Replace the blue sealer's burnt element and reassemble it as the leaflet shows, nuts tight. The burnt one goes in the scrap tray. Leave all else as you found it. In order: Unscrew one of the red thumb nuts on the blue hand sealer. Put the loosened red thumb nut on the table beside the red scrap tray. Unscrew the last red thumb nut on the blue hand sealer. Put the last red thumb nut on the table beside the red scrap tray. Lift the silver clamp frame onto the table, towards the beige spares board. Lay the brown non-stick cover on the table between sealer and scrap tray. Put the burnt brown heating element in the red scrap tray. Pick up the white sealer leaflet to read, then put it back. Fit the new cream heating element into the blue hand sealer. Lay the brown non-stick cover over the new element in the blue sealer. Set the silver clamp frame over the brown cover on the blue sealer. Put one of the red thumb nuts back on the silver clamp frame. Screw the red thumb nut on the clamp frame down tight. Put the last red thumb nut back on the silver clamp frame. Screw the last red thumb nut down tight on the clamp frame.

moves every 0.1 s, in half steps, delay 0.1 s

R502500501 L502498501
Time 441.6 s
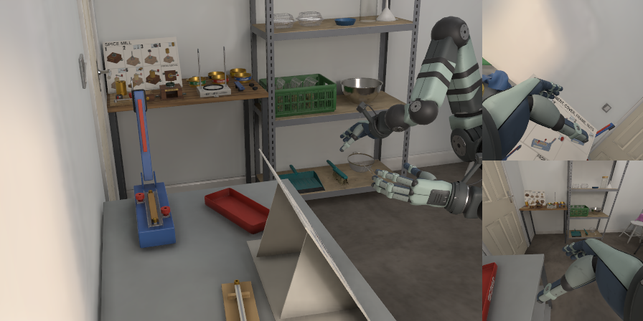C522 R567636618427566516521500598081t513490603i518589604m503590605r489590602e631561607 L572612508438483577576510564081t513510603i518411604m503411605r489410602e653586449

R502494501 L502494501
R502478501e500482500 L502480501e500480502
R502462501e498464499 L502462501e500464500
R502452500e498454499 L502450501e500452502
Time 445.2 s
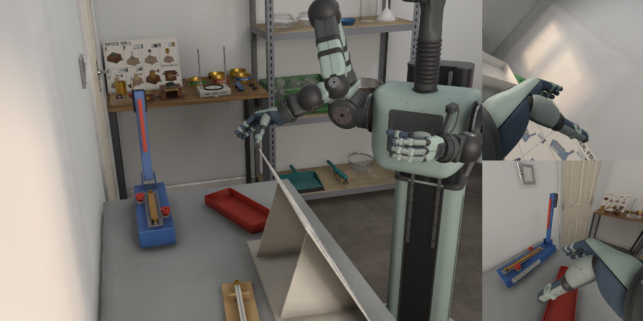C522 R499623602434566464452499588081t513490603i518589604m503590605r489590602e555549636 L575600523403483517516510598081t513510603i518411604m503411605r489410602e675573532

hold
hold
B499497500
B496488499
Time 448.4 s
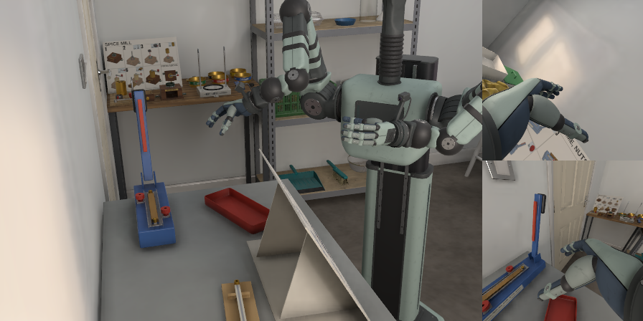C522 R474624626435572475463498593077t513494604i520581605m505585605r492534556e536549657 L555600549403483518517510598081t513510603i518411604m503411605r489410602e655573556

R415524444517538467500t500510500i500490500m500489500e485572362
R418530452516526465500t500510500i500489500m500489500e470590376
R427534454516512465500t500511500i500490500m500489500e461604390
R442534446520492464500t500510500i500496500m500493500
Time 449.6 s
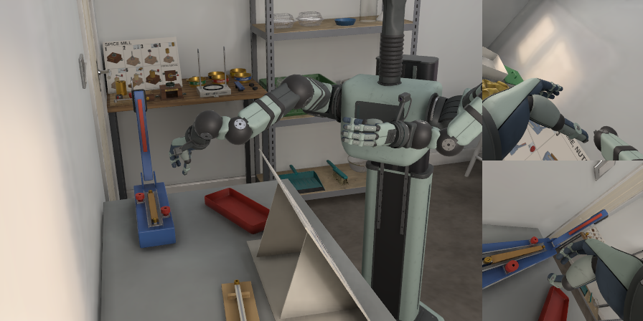C522 R454640590487598517441479578032t513518604i520562605m505562605r492533555e532594606 L555600548403483518517509598081t513510603i518411604m503411605r489410602e655573556

hold
hold
hold
hold
R501498506
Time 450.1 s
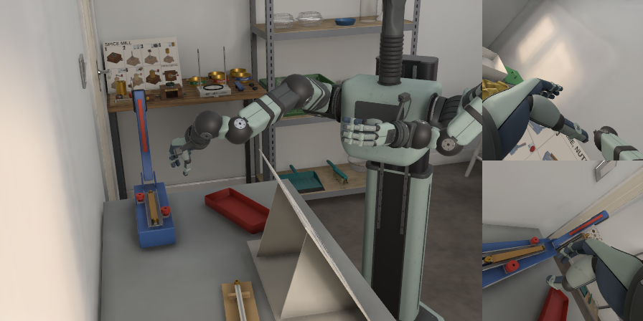C522 R454640590487598517440479577035t513515604i520563606m505563605r492534556e532594606 L555600548403483518517510598081t513510603i518411604m503411605r489410602e655573556

hold
hold
hold
R485528499493504496500
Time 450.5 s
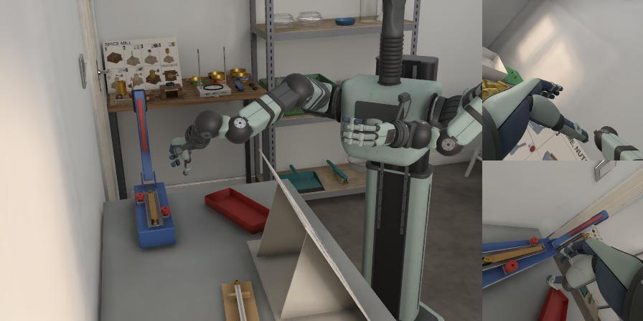C522 R454640590487598517440479577035t513515604i520563606m505563605r492534556e532593606 L555600548403483518517510598081t513510603i518411604m503411605r489410602e655573556

R470556493486506491500
R461572491483506490500
R461570491483506490500
R461568491483506490500
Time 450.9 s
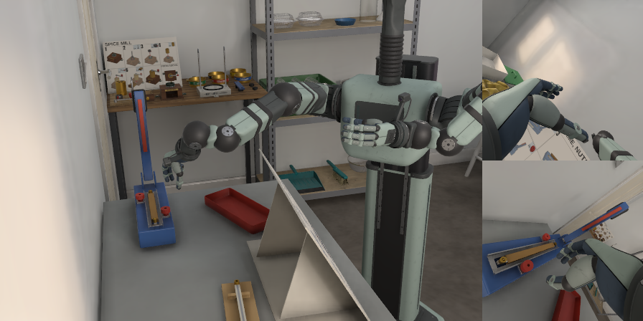C522 R448651588494599508442490581035t513515604i520564606m505563605r492534556e524599608 L555600548403483518517509598081t513510603i518411604m503411605r489410602e655573556

R463560490483506490500
R476536495
R492512500
R502498501498500500500
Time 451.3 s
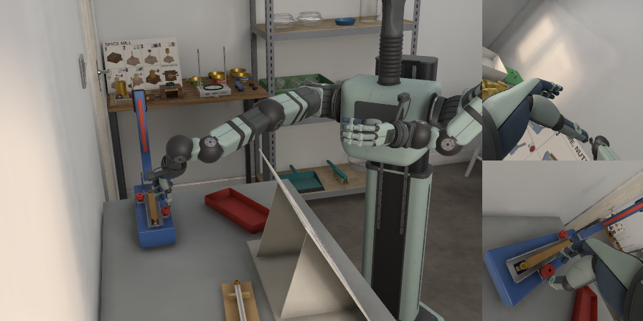C522 R442662586500600500445500584035t513515604i520564606m505563605r492534556e514611612 L555600548403483518517510598081t513510603i518411604m503411605r489410602e655573556

hold
R503498503t500502500i500498500m500499500
R503510505t500505500i499497500
R503522505502500500500t501512498i499494499m500495499r500500498
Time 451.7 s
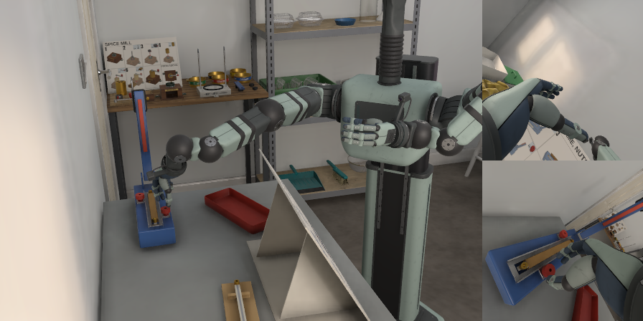C522 R442662585500600499445501584034t513516605i520563606m505563605r492534556e513612612 L555600548403483518517510598081t513510603i518411604m503411605r489410602e655573556

R505526505t500501500i500499500m500499500r501500500
R505522505t500497500r500500501
R505516503r500500501
R503512503t500497501i500501500
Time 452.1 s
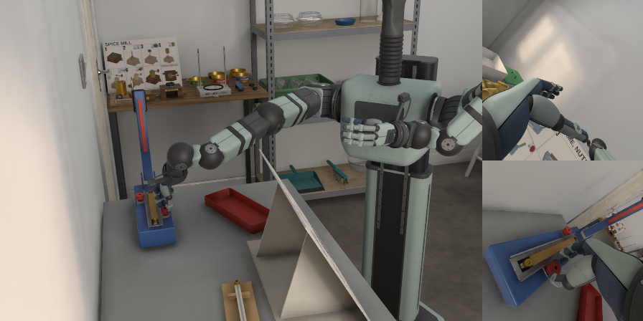C522 R442667586500600500445500584029t513519604i520560606m505561605r492534556e513614611 L555600548403483518517510598081t513510603i518411604m503411605r489410602e655573556

Rt500498500
Rt500499500
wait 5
R505498505
hold
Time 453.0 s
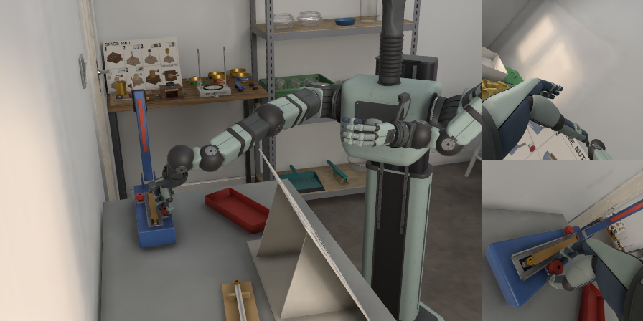C522 R442668586500600500445500584032t513517604i520561606m505561605r492534556e513615612 L555600548403483518517510598081t513510603i518411604m503411605r489410602e655573556

hold
hold
Rt500504500i500496500m500497500
R502498501500498500500t500505500i500494500m500495500
R503498503500496500500t500505500i500494500
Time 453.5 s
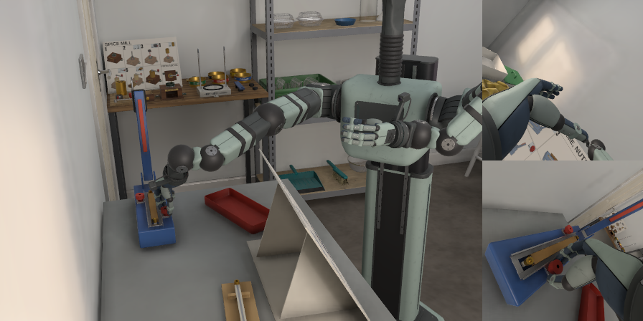C522 R442668586500600500445500584030t513518604i520560606m505561605r492534556e513615611 L555600548403483518517510598081t513510603i518411604m503411605r489410602e655573556

R503498503500492500500t500504500i500496500m500495500
R503498503500482500500t500504499i500497499m500499500
R503500503500468500500t501515495i499491497m500494497r500500498
R503500505500446498500t502526490i498486495m499490495
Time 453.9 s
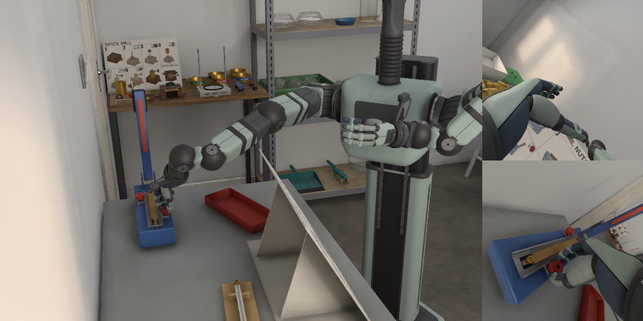C522 R442668586500600500440500580021t513522605i520556606m505555605r492534556e515611611 L555600548403483518517510598081t513510603i518411604m503411605r489410602e655573556

R503500505500428498500t502528489i498484495m499488495r500500497
R505500503500414500500t502528489i498484495
R507500502498406499500i497483494m500489496r500500498
R508502500498422499500r500500498
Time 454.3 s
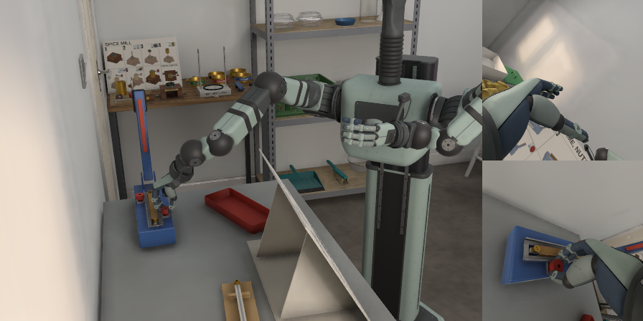C522 R442668586500600501409499542017t514525604i521555605m504554604r492534553e515590617 L555600548403483518517510598081t513510603i518411604m503411605r489410602e655573556

R508502500498460499500t501523491i497484495m500489496r500500498
R506502501500488498500t500519493i498486496m500491497r500500498
Rt500516494i498487496m500492497r500500498
Rt500513495i498488496m501493497r500500498
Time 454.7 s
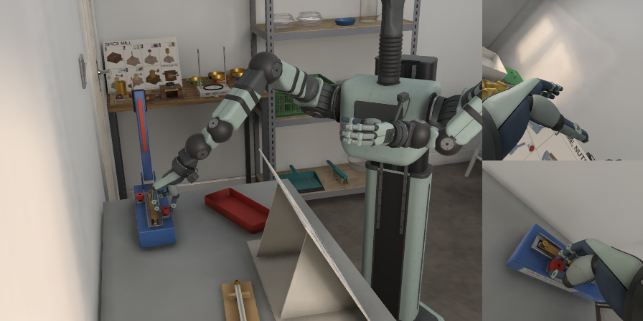C522 R442668586499600500400499508017t514526604i521556606m504555605r492534550e513582625 L555600549403483519517510598081t513510603i518411604m503411605r489410602e655573556

R506502501500488498500t500511497i498489497m501494498r500501498
R506502501500466498500i498487496m500492497
R508502500500440498500t501516494i497485495m500490496
R508504500501416498500t502517494m500489496r500501499
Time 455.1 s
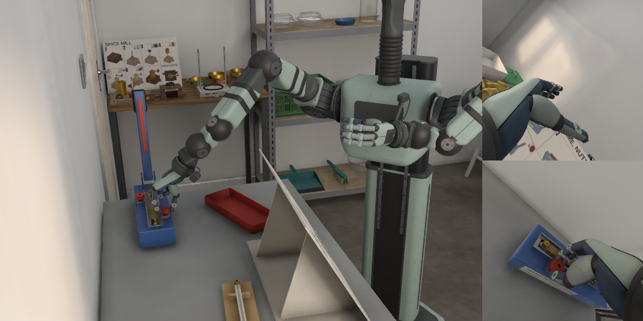C522 R442667586499600500400499497018t512525604i521556606m505556605r492535548e512580627 L555600548403483518517510598081t513510603i518411604m503411605r489410602e655573556

R508504500500404498500t502517494
R510504498500400498500i498485495
R510504498499398496500
R510504498499396496500
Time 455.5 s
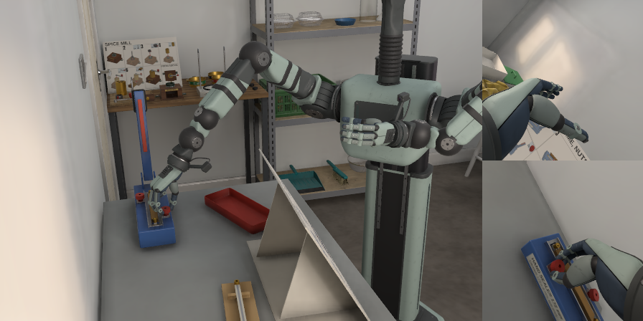C522 R441667586499600500422499438018t511526604i519556605m505556605r492536547e505577639 L555600549403483519517510598081t513510603i518411604m503411605r489410602e655573556

R510504498500396498500t506519493i499487496 L504500499
R510504498500396498500
R510504498500404498500t508522493i499491497
R510504500500418500500e455600517
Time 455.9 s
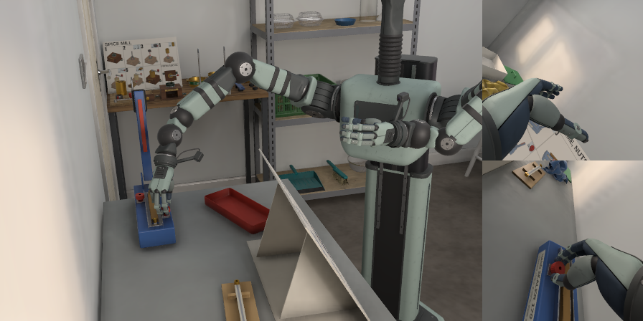C522 R441668586500600500484500401017t508522604i520551604m505554604r492536547e494588647 L555600549403483518517510598081t513510603i518411604m503411605r489410602e655573556

R510502498500430502500t509524492i498494498m500494498e467604508
R508502500502442500500t508523493m500496498e479602497
R509502502502466500500t507522494i499495499m500497499e488570493
Rt504521493i499495498m500498499e497530495
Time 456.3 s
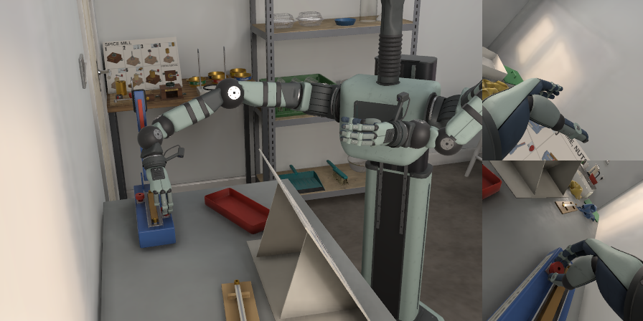C522 R441668586499600500534500406018t513520605i519551604m505552604r492536547e487607649 L555600549403483518517510598081t513510603i518411604m503411605r489410602e655573556

Rt502520494
Rt502519494i499495498m500499499
R504496501500500500500t502521493m500497499
Rt503522493
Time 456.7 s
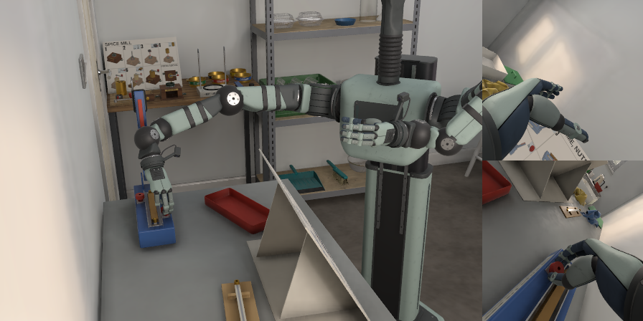C522 R441668586500600500539500408019t513521605i519552605m505552604r492536547e487610649 L555600549403483518517510598081t513510603i518411604m503411605r489410602e655573556

R506498501i500493498
Rt502521494
Rt501516496i499495499m500497499
R508502500t500505499i499498500m500499500
R510504500502504500500t500499500i499500500m500501500
R510506500502518500500i500501500
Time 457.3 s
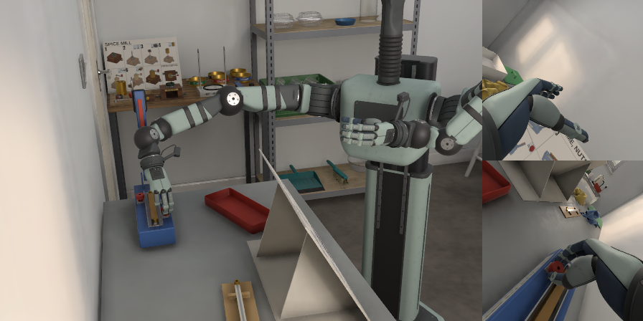C522 R441667586500600499538499408020t514520605i519553605m505553604r492536547e487610649 L555600549403483518517510598081t513510603i518411604m503411605r489410602e655573556

R508506500502534500500t501501500i500502500m500502500
R506504501501558498500i500503500m500502500
R504504501501578498500t502501499i500504500m500503500
R500502502502592500500t501501499i500506500m500505500r500499502
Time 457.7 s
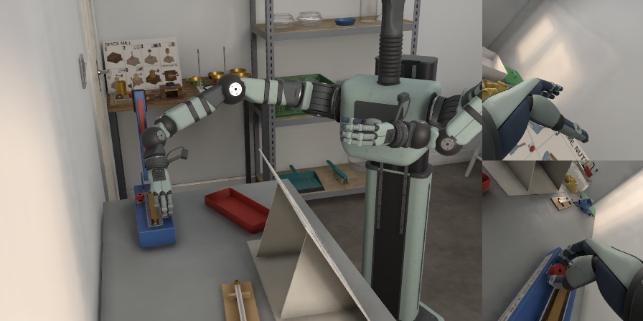C522 R442669585500600499515499401026t513515605i519554605m505555604r492536547e489599649 L555600548403483518517510598081t513510603i518411604m503411605r489410602e655573556

R499500504502602501500m500505501r500499504
R496502507502608501500t499501500i501504500m500505501r500499504
R492502508502612501500m499506501r500499505
R489500507502612501500m499508502r500499505
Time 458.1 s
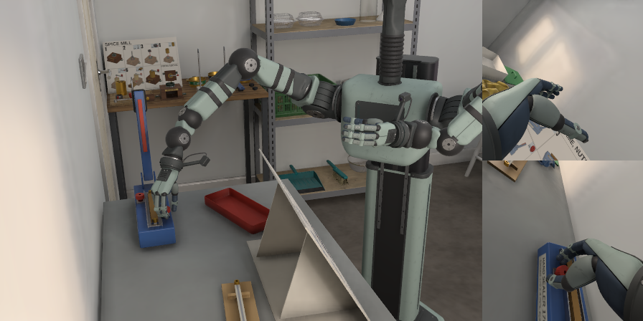C522 R443669584501600499448500415029t514517604i519560605m506556604r492535550e499581643 L556600548403483518517510598081t513510603i518411604m503411605r489410602e655573556

R486498510504612501500m499509502
R483498516505614503500m499510503
R482496521503616503500m498510503
R480496527503616503500i500504501m497510502
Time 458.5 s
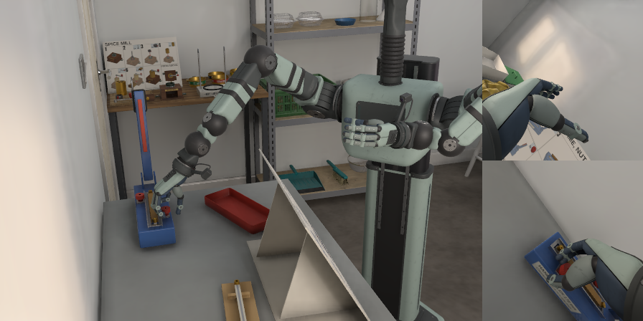C522 R444669582501600500403501477028t513517604i520558605m507558604r492534555e510579630 L556600547403482518517509598081t513510603i518411604m503411605r489410602e655573556

R486500528502616501500m496507501
R498498511500610502500i500501500m499498499e526620420
R504498501500600500500m501495499e518634436
R507498494500586500500t500501500m501495499e496632468
